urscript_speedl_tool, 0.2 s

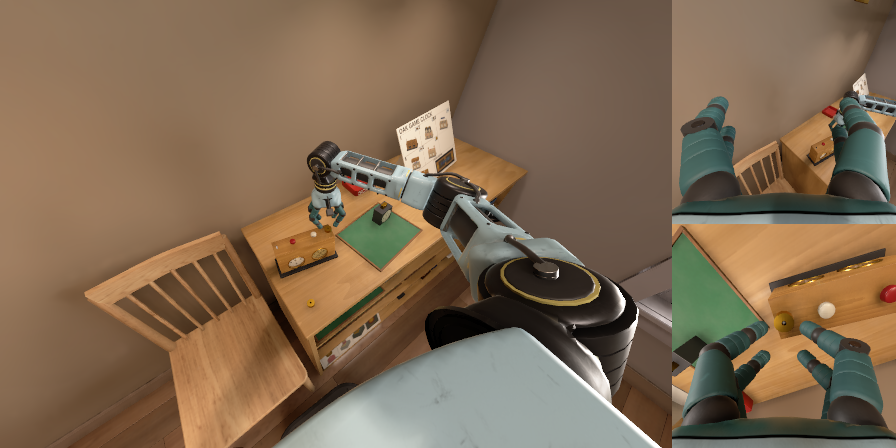R -28 527 483, 0 100 0, -99 0 -16, 32, tips 19 -24 131, 19 24 131, -19 23 131, -19 -24 131. L -375 111 132, 7 14 99, 100 1 -7, 112, tips 19 66 131, 19 -66 131, -19 -66 131, -19 66 131. Base. Head -33 48. Camera 672, 0 75 66, 100 0 0

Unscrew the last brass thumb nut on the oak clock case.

speedl(in_tool([-0.004, 0.001, 0.045, 0.00, 0.00, 0.04]), a=5) # right
rq_move(182) # right
set_thumb([0.000, 0.000, 0.000]) # right
set_index([0.000, 0.000, 0.000]) # right
set_middle([0.000, 0.000, 0.000]) # right
set_ring([0.000, 0.000, 0.000]) # right
speedl(in_tool([0.000, 0.000, 0.000, 0.00, 0.00, 0.00]), a=5) # left
rq_move(0) # left
set_thumb([0.000, 0.000, 0.000]) # left
set_index([0.000, 0.000, 0.000]) # left
set_middle([0.000, 0.000, 0.000]) # left
set_ring([0.000, 0.000, 0.000]) # left
set_base([0.000, 0.000, 0.00])
set_head([0.00, 0.00])
